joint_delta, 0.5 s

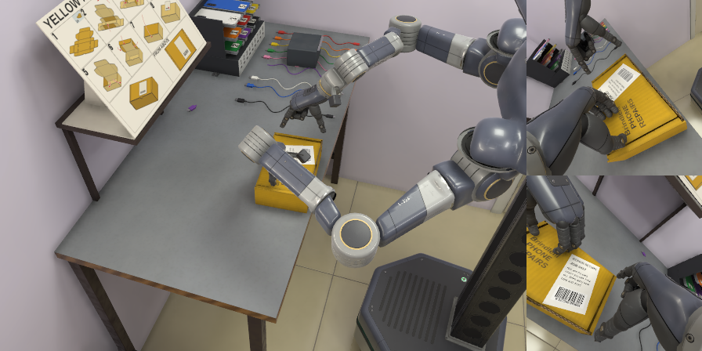R joints 15 85 -82 88 53 -78 60, 541 24 115, 0 0 -100, 97 24 0, 72, tips 15 -12 123, 15 106 123, 6 44 75, -10 41 66, -22 39 59. L joints 46 78 -76 70 105 -79 -59, 547 199 84, 1 0 -100, -19 98 0, 40, tips 15 -19 124, 21 -74 125, 4 -75 125, -12 -75 121, -27 -77 109. Torso joints 538. Base. Camera 184 1000 1005, 31 -62 -73, -90 -43 -2

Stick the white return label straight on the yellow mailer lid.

R447478463595379442666475t500517500i500481497m500500500r500500500l500500500 L499491497493499503490501t498500500i500500500m500497502r500500500l500499500 B500500500
